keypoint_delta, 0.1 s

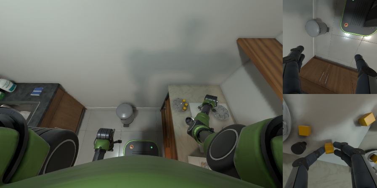R 590 925 370, -3 100 -1, -93 -4 -36, 20, tips 0 -20 146, 12 17 147, -12 17 147. L -229 868 81, -8 96 28, 4 28 -96, 126, tips 0 75 145, 12 -74 147, -12 -74 147. Base. Camera 1791, 0 87 50, 100 0 0

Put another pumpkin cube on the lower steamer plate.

R477470513483500494516501505t500512496i500492498m500494498 L500500500i500500500m500500500 B500500500
